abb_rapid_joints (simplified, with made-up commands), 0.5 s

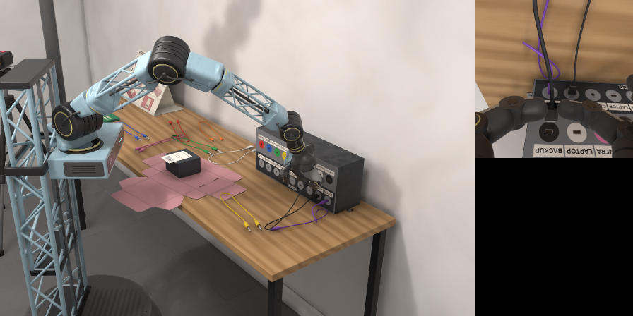R joints 35 53 37 86 -18 34 -128, 893 -77 147, 31 26 -92, -61 79 3, 10, tips 0 -20 158, 30 94 177, 0 14 161, -30 95 176. Torso joints 536. Base. Camera 611 -1929 1112, 1 91 -42, 100 -1 0
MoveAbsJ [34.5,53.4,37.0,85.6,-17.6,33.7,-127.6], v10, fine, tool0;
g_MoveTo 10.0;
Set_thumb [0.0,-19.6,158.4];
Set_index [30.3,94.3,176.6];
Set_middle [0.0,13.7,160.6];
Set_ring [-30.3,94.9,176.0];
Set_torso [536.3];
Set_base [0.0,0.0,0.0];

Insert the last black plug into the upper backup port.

MoveAbsJ [32.1,54.9,36.5,82.0,-17.8,35.1,-126.7], v50, fine, tool0;
g_MoveTo 0.0;
Set_thumb [0.0,-9.9,153.1];
Set_index [30.3,94.9,176.2];
Set_middle [0.0,-1.3,151.9];
Set_ring [-30.3,95.5,175.8];
